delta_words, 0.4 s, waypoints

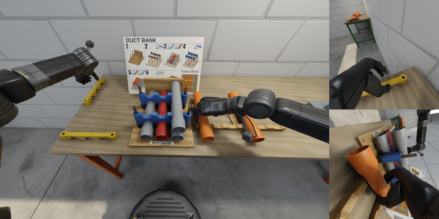R 175 402 330, -2 82 58, -100 -3 2, 41, tips 15 18 124, 24 74 126, 6 75 125, -10 40 66, -21 39 60. L -424 370 560, 2 87 48, 100 -1 -4, 30, tips 15 -24 124, 24 -69 126, 6 -69 126, -10 -40 66, -21 -39 60. Base. Head 1 39. Camera 448, 0 76 65, 100 0 0

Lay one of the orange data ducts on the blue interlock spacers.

R right 0 close 18t501512498i499492498m500493498r500501500l501500500 L right 0 open 1t500501501i499499500m500499500r500500500l500500500 B500500500 E499499
